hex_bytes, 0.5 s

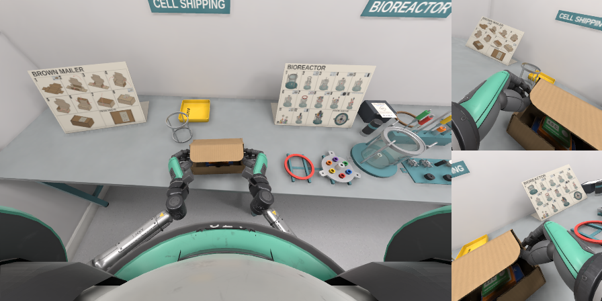R 76 514 333, -51 49 71, 73 -20 66, 3, tips 21 35 125, 21 57 127, 4 48 124, -12 45 120, -27 49 110. L -138 514 324, 42 47 78, 79 23 -57, 0, tips 21 -43 124, 22 -61 127, 3 -53 126, -12 -48 120, -28 -50 110. Base. Head 0 54. Camera 625, 0 83 56, 100 0 0

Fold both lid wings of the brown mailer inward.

8B78E352C8C97637CBBF17CB7537FC7FF8B27F97F98C880A7FA8DD80B7FA8CA805800800800800800800FFF800800800800800800800800800800800800800800800800800800800800
